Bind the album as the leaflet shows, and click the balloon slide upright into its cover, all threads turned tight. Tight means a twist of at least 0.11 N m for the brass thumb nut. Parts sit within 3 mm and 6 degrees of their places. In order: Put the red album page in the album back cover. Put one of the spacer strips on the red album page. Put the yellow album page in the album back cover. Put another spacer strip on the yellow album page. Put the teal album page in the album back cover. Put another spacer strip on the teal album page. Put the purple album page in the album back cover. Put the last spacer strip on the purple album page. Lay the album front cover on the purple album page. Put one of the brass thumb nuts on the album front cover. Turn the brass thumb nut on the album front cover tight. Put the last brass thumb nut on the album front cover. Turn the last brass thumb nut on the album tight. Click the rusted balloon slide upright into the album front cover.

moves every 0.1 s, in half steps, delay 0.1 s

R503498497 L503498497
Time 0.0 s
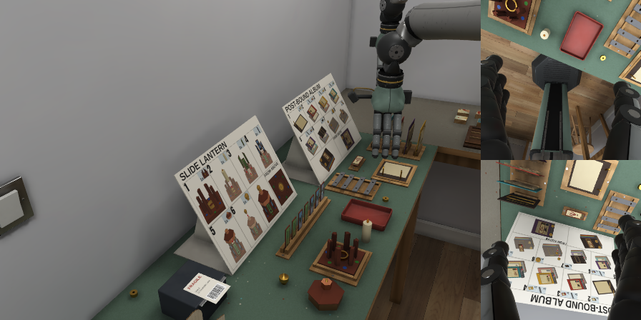C527 R620611605500600500479500402126t500425645i523574647m500574647r477574647e695530596 L588617499500600500521500598126t500576645i523426647m500426647r477426647e613531428

Rt500503500i500496500m500496500r500496500 L506502494500484500500t500496500i500504500m500504500r500504500
Rt500507500i500493500m500493500r500493500 L508508488500458500500t500495500i500505500m500505500r500505500
Rt500510500i500490500m500490500r500490500 L512516481500434500500t500495500i500505500m500505500r500505500e494504486
Rt500511500i500490500m500490500r500490500 L515520478500416500500t500496500i500504500m500504500r500504500e493506482
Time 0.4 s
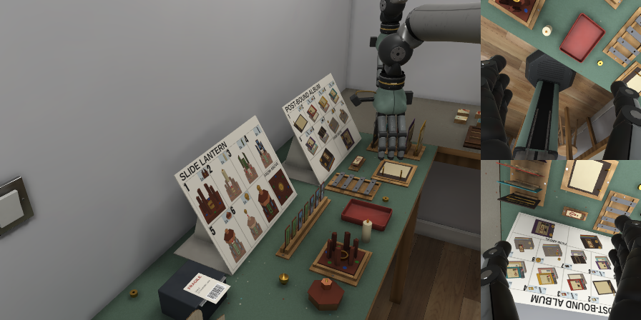C527 R620611605501600500479500402117t500431646i523566647m500566647r477566647e695530596 L589619497500600500493500600122t500571645i523431647m500431647r477431647e612533426

Rt500509499i500490499m500490499r500490499 L518520476500404500500t500499500i500501500m500501500r500501500e488510480
Rt500507499i500490499m500490499r500490499 L518520476500402500500t500491502i500505501m500505501r500505501e490512482
Rt500506500i500489500m500489500r500489500 L516520477500402500500t500500499i500501500m500501500r500501500e487516482
Rt500506500i500489500m500489500r500489500 L519522477500402500500t500498500e488514483
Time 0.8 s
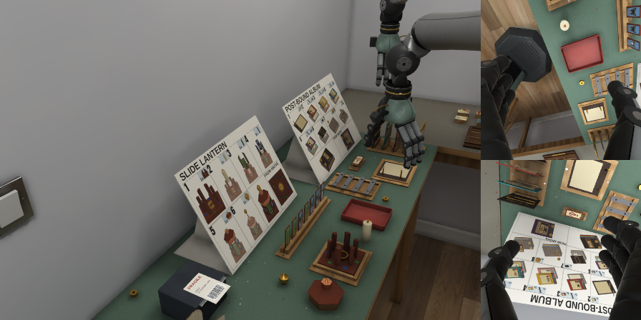C527 R621611605500600500479500402095t500440645i523554646m500554646r477554646e695530596 L592624493500600500428500569113t500566646i523435647m500435647r477435647e609535421

Rt500507500i500489500m500489500r500489500 L515518478500412500500t500488502i500506501m500506501r500506501e494506486
Rt500509500i500488500m500488500r500488500 L514514483500428500500t500501499i500499499m500499499r500499499e494508489
Rt500509500i500488500m500488500r500488500 L510510487500452500500
Rt500510500i500488500m500488500r500488500 L505504491500480500500t500506498i500497499m500497499r500497499
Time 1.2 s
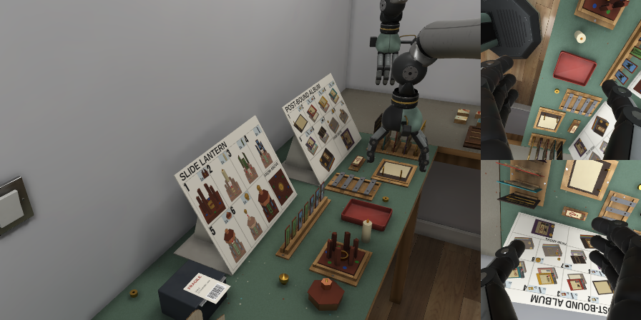C527 R621611605500600500479500402074t500448645i523540647m500540647r477540647e695530596 L595627490500600500403500523111t500564646i523435647m500435647r477435647e608537417

Rt500510500i500488500m500488500r500488500
Rt500510500i500488500m500488500r500488500 L501498499
Rt500510500i500488500m500488500r500488500
Rt500510500i500488500m500488500r500488500
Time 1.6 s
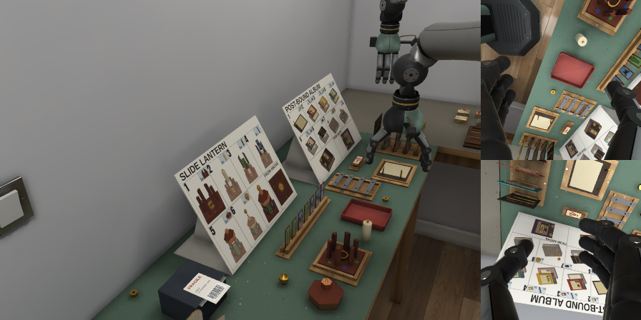C527 R621611605501600500479500402049t500459645i523526647m500526647r477526647e695530596 L595627489500600500402500521115t500567645i523434647m500434647r477434647e608537417

Rt500511500i500495500m500495500r500495500 L503498497
R503496494t500512500i500495500m500495500r500495500 L504498496
Rt500512500i500497500m500497500r500497500
Rt500513499i500497500m500497500r500497500
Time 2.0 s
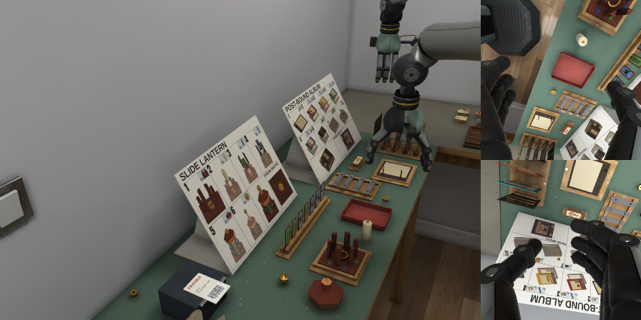C527 R621610605501600500479500402030t500471646i523519647m500519647r477519647e695530595 L595627489500600500402500521115t500567645i523434647m500434647r477434647e608537417

R503496497t500504499
Rt500513496i500492498m500492498r500492498
Rt500503500i500499500m500499500r500499500
R503498497t500502500i500499500m500499500r500499500
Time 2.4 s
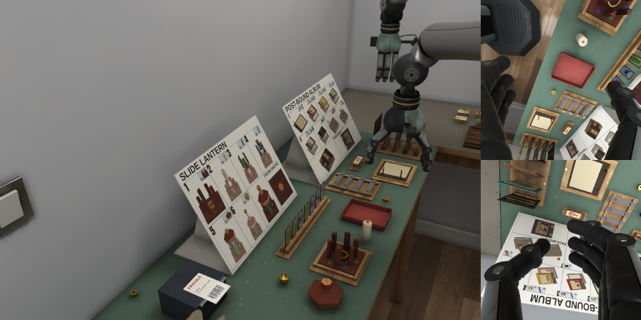C527 R621610605501600500479500402015t500481644i523514646m500514646r477514646e695530595 L595627489500600500402500521115t500567645i523434647m500434647r477434647e608537417

R506498500t500510497i500496499m500496499r500496499
R509498505499502501500t500501501i500502501m500502501r500502501
R512498508497502503500 L503498497
R516498510499502504500i500504501m500504501r500504501 L503498497
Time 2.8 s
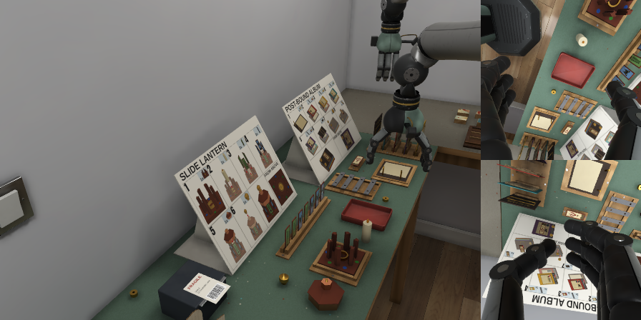C527 R622610606499600499479498402013t500484644i523515647m500515647r477515647e697530596 L595627489500600500402500521115t500567645i523434647m500434647r477434647e608537417

R520498514497504506500
R523498516496504504500e524508509
R524502518494504506500t500499500e524510509
R524504518493504507500e530516512
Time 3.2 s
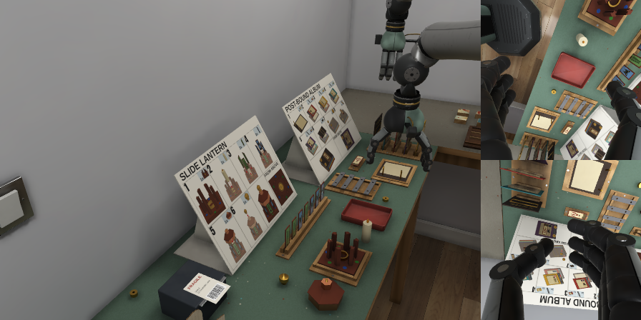C527 R626611610495600495476494403017t500482645i523517647m500517647r477517647e704533599 L595627489500600500402500521115t500567645i523434647m500434647r477434647e608537417

R527506518493504507500
R530508518493504507500
R530514515490504507500
R529518514489502509500
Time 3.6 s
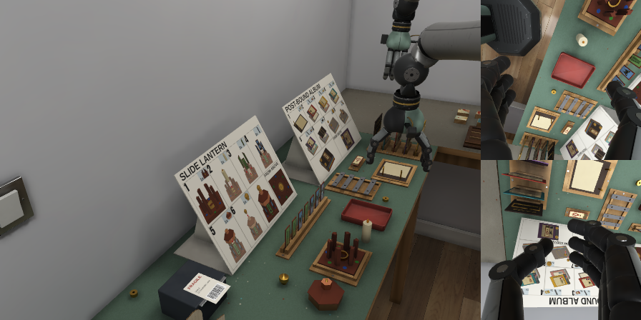C527 R632613614489599489474487405017t500481645i523517647m500517647r477517647e713539603 L595627489500600500402500521115t500567645i523434647m500434647r477434647e608537417

R527522509487500510500e537536519
R524526504486500509500
R521530498485498510500
R515534493486496512500
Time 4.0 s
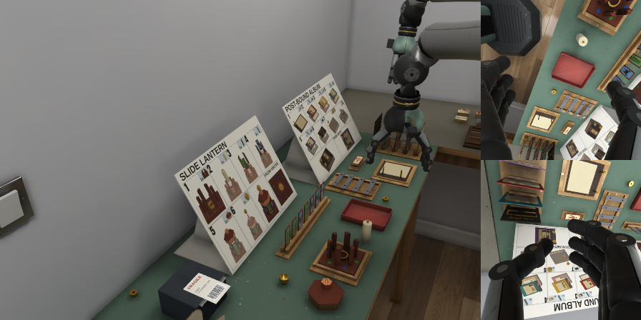C527 R636619616482596478475474407017t500481645i523517647m500517647r477517647e721548607 L595627489500600500402500521115t500567645i523434647m500434647r477434647e608537417

R510538487486494512500e525562523
R502540480483492512500e515566525
R495542473483490512500e509570525
R489540465483488512500e503568523
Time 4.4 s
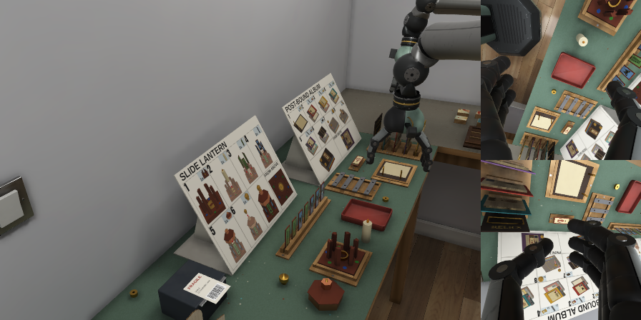C527 R636628612475591466484461409017t500481645i523517647m500517647r477517647e726563612 L595627489500600500402500521115t500567645i523434647m500434647r477434647e608537417

R482538455483484512500e495570523
R475536448485480513500e485568522
R469534443486478514500e478568520
R463528437488478513500e468564519
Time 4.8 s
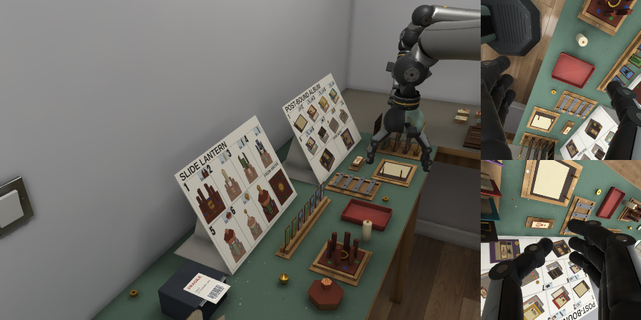C527 R631636602472583452500450413017t500481645i523517647m500517647r477517647e724577616 L595627489500600500402500521115t500567645i523434647m500434647r477434647e608537417

R459522430488474513500e455558518
R457516426490472513500e448550517
R457510420492470514500
R457504420495468514500
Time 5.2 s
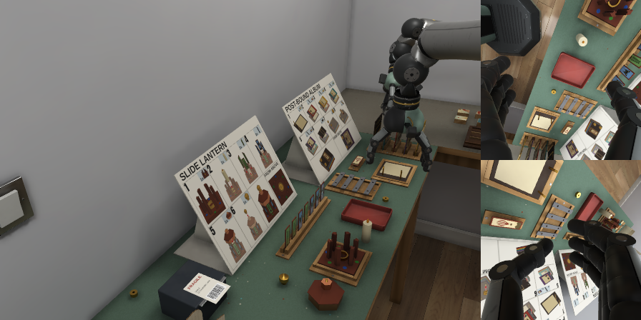C527 R621640586476576440523445420017t500481645i523517647m500517647r477517647e714588619 L595627489500600500402500521115t500567645i523434647m500434647r477434647e608537417

R459502416497466514500e429530507 Le499502504
R461498416502466513500e429514502
R461494410505460515500e418504502
R465492412509460514500e414496501
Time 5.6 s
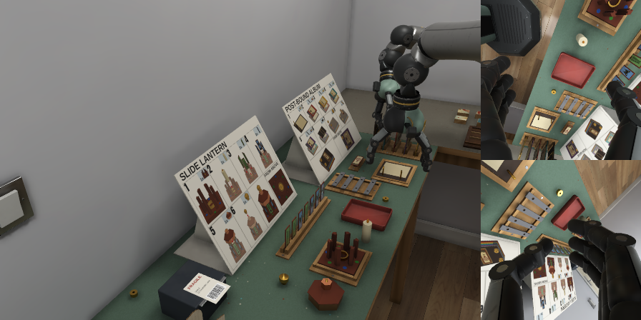C527 R613640568485574435548448429017t500481645i523517647m500517647r477517647e698592620 L595627489500600500402500521115t500567645i523434647m500434647r477434647e608537417

R473490421510464513500e423486493
R477488431513464512500e425476489
R482488438514464511500e425470486
R486488445517468511500e435462484
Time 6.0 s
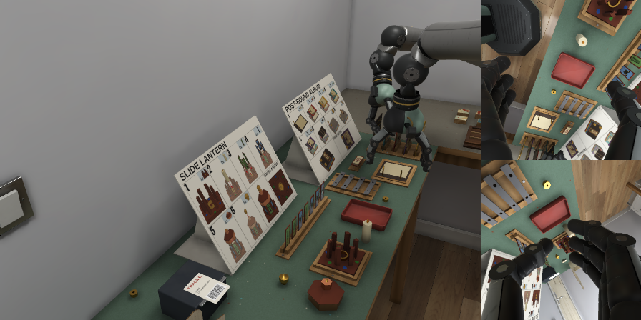C527 R608638554496579439570459442017t500481645i523517647m500517647r477517647e682587618 L595627489500600500402500521115t500567645i523434647m500434647r477434647e608537417

R490488452519470509500e440456482
R493488461520470511500e446452479
R495488470521472509500e451446476
R495486479523474508500e456444474
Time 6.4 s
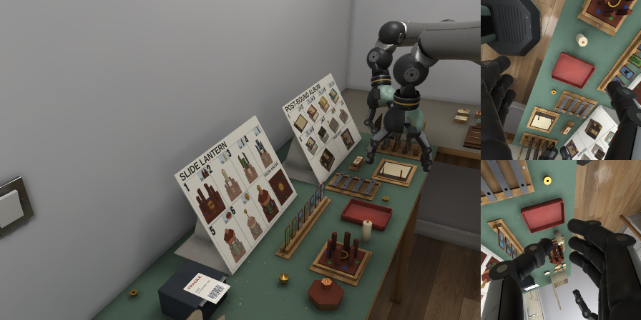C527 R606636546502588452585473454017t500481645i523517647m500517647r477517647e671577614 L595627489500600500402500521115t500567645i523434647m500434647r477434647e608537417

R497488486523476508500e461444471
R497488492524478507500e468438470
R497486497524482507500e474440469
R497484503523484505500e480442469
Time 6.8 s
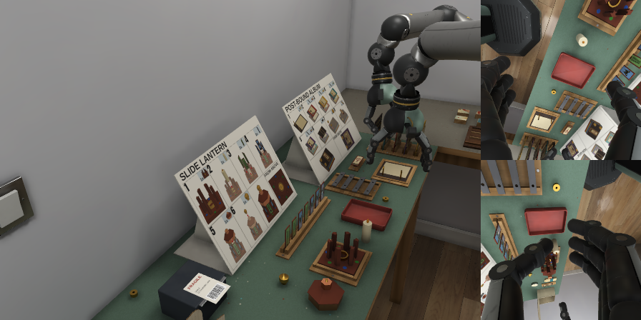C527 R605634545504595468593485465017t500481645i523517647m500517647r477517647e665564608 L595627489500600500402500521115t500567645i523434647m500434647r477434647e608537417

R499486507521486504500e484446471
R499486510520488505500e489450471
R499486513520488505500e492454473
R500484514518490504500e495456473
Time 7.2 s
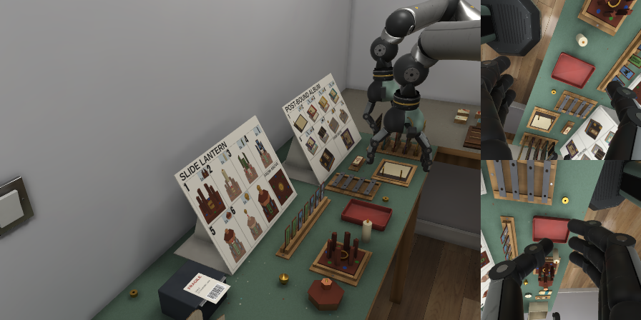C527 R604632548503599483596493473017t500481645i523517647m500517647r477517647e663553602 L595627489500600500402500521115t500567645i523434647m500434647r477434647e608537417

R500484514518492504500e497460475
R502486513516494504500e497468477
R500486511513496501500e497472480
R500488511511496503500e498476482
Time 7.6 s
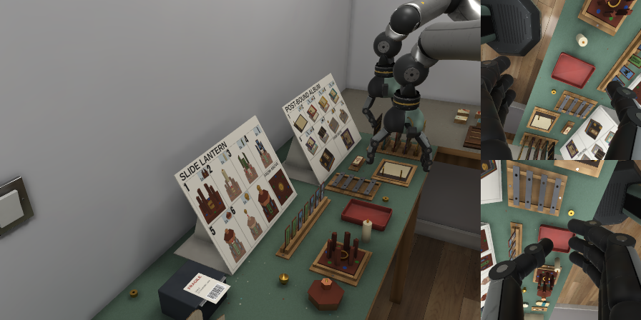C527 R604629551501600495597498477017t500481645i523517647m500517647r477517647e663545598 L595627489500600500402500521115t500567645i523434647m500434647r477434647e608537417

R500490508509496503500e500482486
R503492506507498501500e497488489
R503494503e497492492
hold
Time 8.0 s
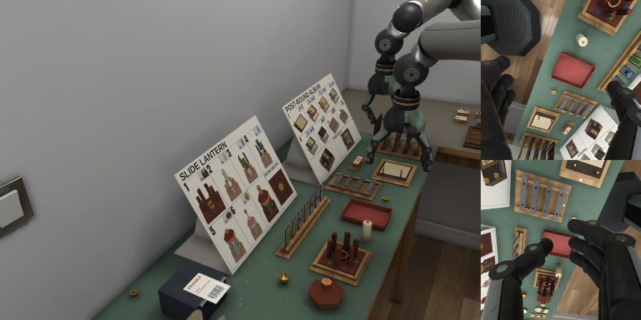C527 R604628553500600500598500479017t500481645i523517647m500517647r477517647e664542596 L595627489500600500402500521115t500567645i523434647m500434647r477434647e608537417

R501498499
hold
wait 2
B500497496
B501487485
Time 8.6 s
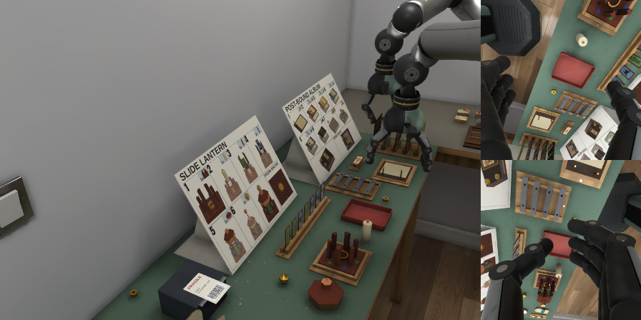C527 R604628554500600500598500479017t500481645i523517647m500517647r477517647e664542596 L595627489500600500402500521115t500567645i523434647m500434647r477434647e608537418

B501472470
B501459457
B500450446
B500445440
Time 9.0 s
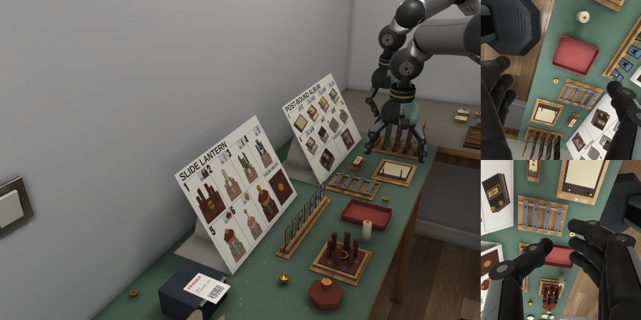C527 R615627576500600500595500469017t500481645i523517647m500517647r477517647e683542616 L600627512500600501405500531115t500567645i523434647m500434647r477434647e605537446

B500445439
B500447442
B500456452
B500467463
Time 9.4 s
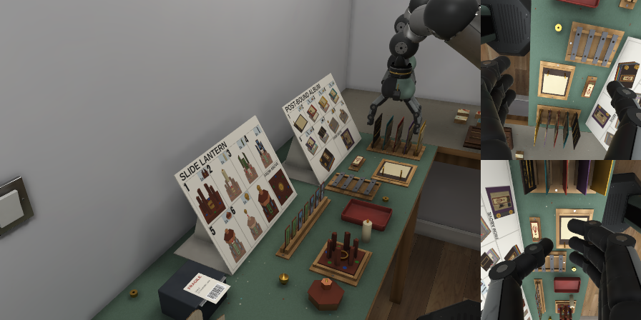C527 R641628615500600499588500452017t500481645i523517647m500517647r477517647e713542639 L615627555500600500412500547115t500567645i523434647m500434647r477434647e608537485

B500481478
hold
hold
hold
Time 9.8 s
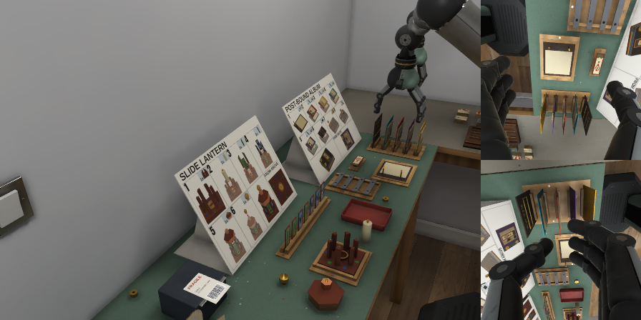C527 R650628624500600499585500448017t500481645i523517647m500517647r477517647e720542643 L621627566500600500415500552115t500567645i523434647m500434647r477434647e609537493

hold
R507500507500500500500
hold
hold
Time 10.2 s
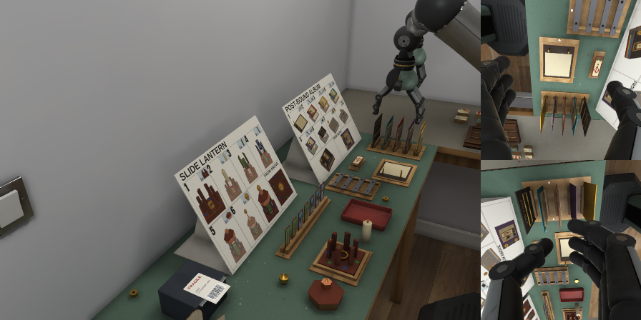C527 R650628624500600500585500448017t500481645i523517647m500517647r477517647e720542644 L621627566500600500415500552115t500567645i523434647m500434647r477434647e609537493

hold
hold
hold
R500528506e493504502 L509522505
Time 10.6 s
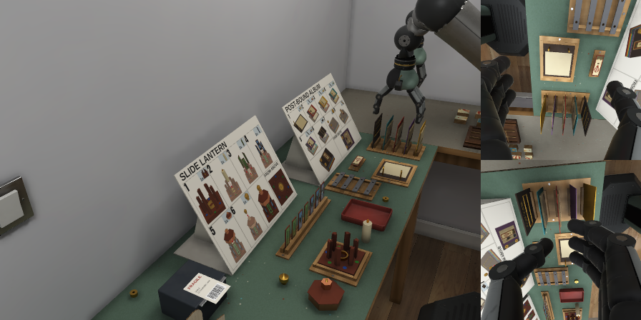C527 R650627623500600500585500448017t500481645i523517647m500517647r477517647e720542644 L621627565500600500415500552115t500567645i523434647m500434647r477434647e609537493

R499558513e486518509 L514546514
R496582516e479534516 L517566519
R495594517e475544520 L520574522
R497582511501500501500e476540516 L519568518
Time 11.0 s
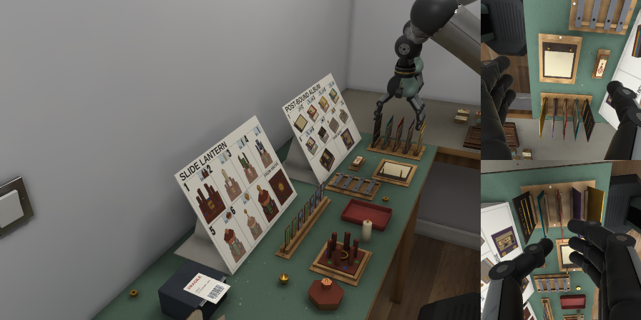C527 R649641627501600500585499448017t500481645i523517647m500517647r477517647e716548646 L624638569500600500415500552115t500567645i523434647m500434647r477434647e607544501

R500558503e482528510 L516552512
R501528496 L510526504
R501506496
L501498496
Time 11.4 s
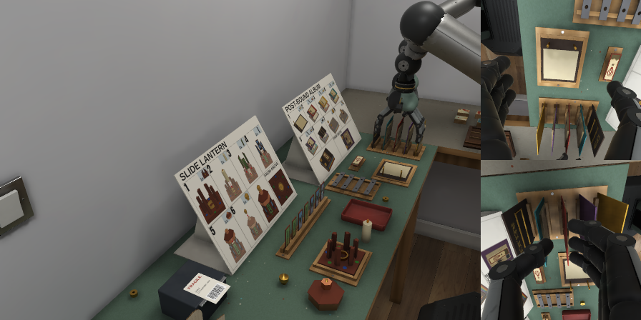C527 R648652628500600500585500448017t500481645i523517647m500517647r477517647e714552648 L626648572500600500415500552115t500567645i523434647m500434647r477434647e606547505

hold
hold
hold
R501498499
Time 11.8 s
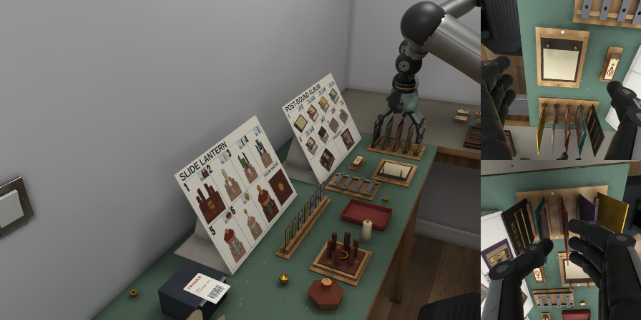C527 R648652628500600500585500448017t500481645i523517647m500517647r477517647e715552648 L626648572500600500415500552115t500567645i523434647m500434647r477434647e606547505

R501498499 L500498500
hold
hold
hold
R497508486
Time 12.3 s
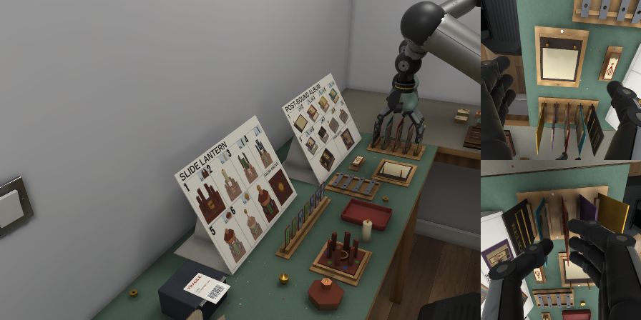C527 R649652628500600500585500448017t500481645i523517647m500517647r477517647e715552648 L626648572500600500415500552115t500567645i523434647m500434647r477434647e606547505

R494520478
R494526478
R495528482e479524505
R500530489e486536512
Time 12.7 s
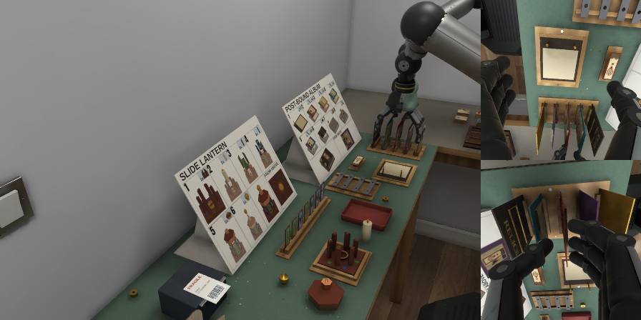C527 R647657625500600500585500448017t500481645i523517647m500517647r477517647e711555648 L626648572500600500415500552115t500567645i523434647m500434647r477434647e606547505

R501526496e490530510
R501514499
hold
hold
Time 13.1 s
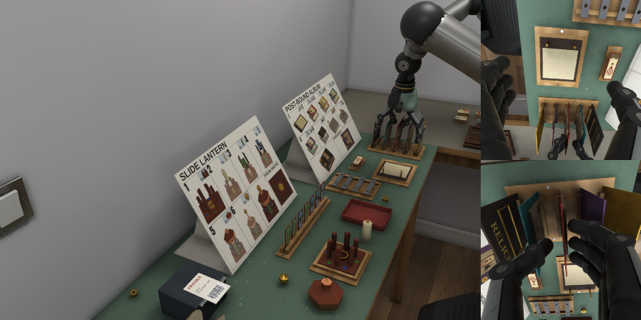C527 R647661624500600500585500448017t500481645i523517647m500517647r477517647e710559650 L626648572500600500415500552115t500567645i523434647m500434647r477434647e606547505

hold
Rt500502500i500498500m500498500r500498500
Rt500505500i500494500m500494500r500494500
hold
Rt500505500i500494500m500494500r500494500
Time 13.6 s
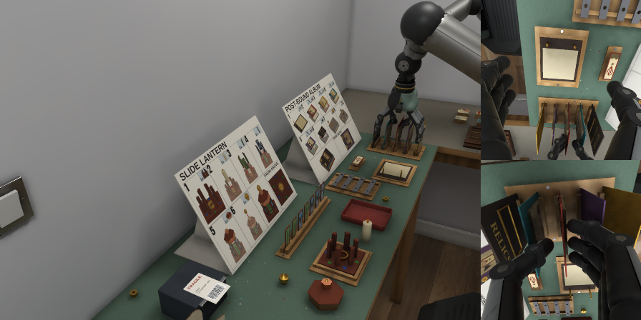C527 R647661624500600500585500448012t500484645i523514647m500514647r477514647e710559650 L626648572500600500415500552115t500567645i523434647m500434647r477434647e606547505

Rt500505500i500494500m500494500r500494500
Rt500505500i500494500m500494500r500494500
Rt500505500i500494500m500494500r500494500
Rt500505500
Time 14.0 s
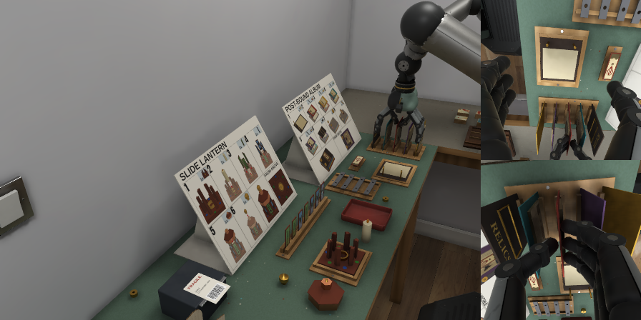C527 R647661624500600500585500448001t500489645i523507647m500507647r477507647e710559650 L626648572500600500415500552115t500567645i523434647m500434647r477434647e606547505

Rt500502499i500498499m500498499r500498499
Rt500504497i500498498m500498498r500498498
R500496497
R500478497t500506498i500496499m500496499r500496499
R498458493
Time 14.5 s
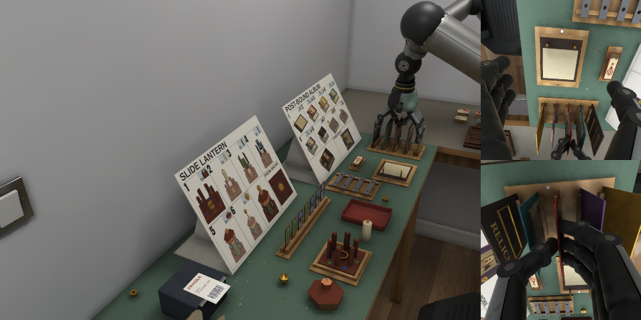C527 R647661624500600500585500448000t500490645i523506647m500506647r477506647e710558650 L626648572500600500415500552115t500567645i523434647m500434647r477434647e606547505

R487450473 L501498496
R472448448
R459450430
R453456422499502499500
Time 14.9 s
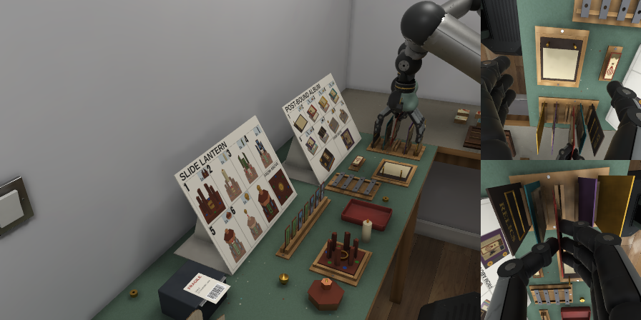C527 R643650617500600500585500448000t500490645i523506647m500506647r477506647e705552645 L626648572500600500415500552115t500567645i523434647m500434647r477434647e606547505

R456460422494508497500e448476462
R469464434487514496500
R488472461474526495500
R505486489464538494500
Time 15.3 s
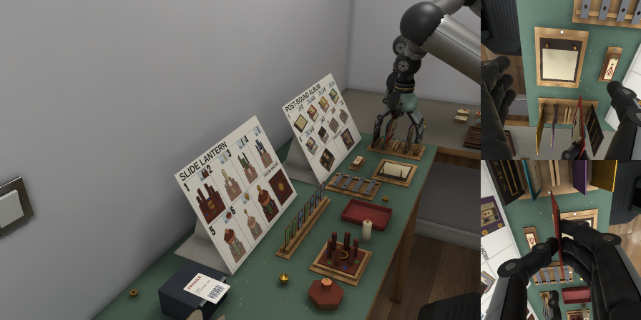C527 R635642602502600494581495442000t500490645i523506647m500506647r477506647e698550640 L626648572500600500415500552115t500567645i523434647m500434647r477434647e606547505

R517494505460544492500
R520496508459546491500
R518496504460546490500 L501502499511500494500
R516498498462546491500 L500504494521500487500
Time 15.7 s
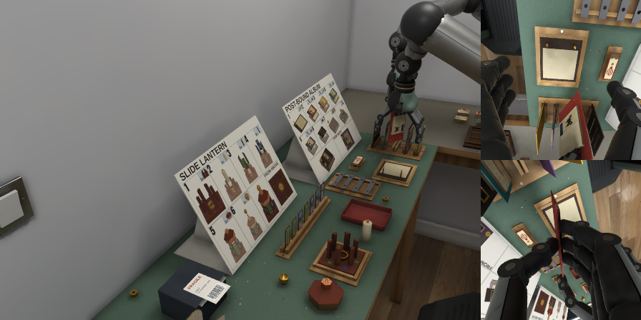C527 R638641602501593464557470423000t500490645i523506647m500506647r477506647e710561651 L626648573501600501415500552115t500567645i523434647m500434647r477434647e605548503

R508506488462544491500 L498506490528500482500
R504512479459544491500e553562529 L500506494532500481500
R499518475459544491500 L501506496532498481500
R498520473460546492500 L501506496532498481500
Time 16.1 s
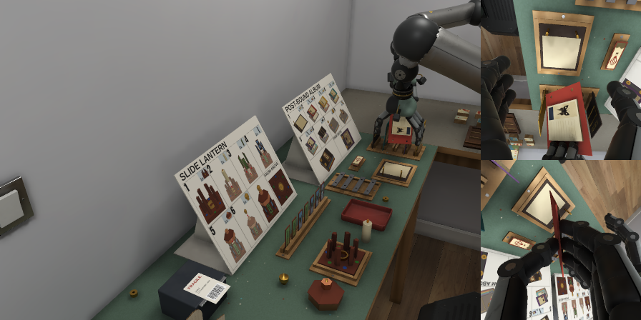C527 R639642599491579440527444422000t500490645i523506647m500506647r477506647e722574657 L626649572513597522414500552115t500567645i523434647m500434647r477434647e595557486

R497522472460546492500 L501508496532500481500
R499522469460544492500 L501508496532500481500
R498522468460544492500 L500506497528500482500e483548428
R496520469462546491500 L500506497525500485500
